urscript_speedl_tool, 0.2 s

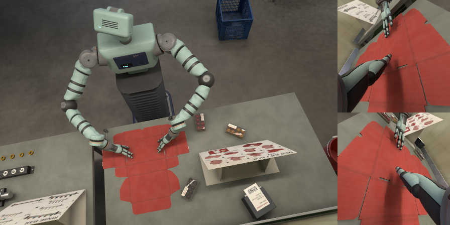R -424 1294 367, -8 100 4, 92 8 -37, 26, tips 46 87 63, 22 121 81, 3 129 85. L -118 1294 421, 6 100 6, 74 -9 66, 24, tips 47 -87 63, 22 -118 84, 3 -129 85. Base. Camera 2096, -8 90 43, 100 9 0

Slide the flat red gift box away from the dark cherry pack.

speedl(in_tool([0.004, 0.002, 0.037, 0.00, 0.00, 0.00]), a=5) # right
rq_move(175) # right
set_thumb([0.000, 0.000, 0.000]) # right
set_index([0.000, 0.000, 0.000]) # right
set_middle([0.000, 0.000, 0.000]) # right
speedl(in_tool([0.003, -0.001, 0.039, 0.00, 0.00, 0.00]), a=5) # left
rq_move(179) # left
set_thumb([0.000, 0.000, 0.000]) # left
set_index([0.000, 0.000, 0.000]) # left
set_middle([0.000, 0.000, 0.000]) # left
set_base([0.000, 0.000, 0.00])
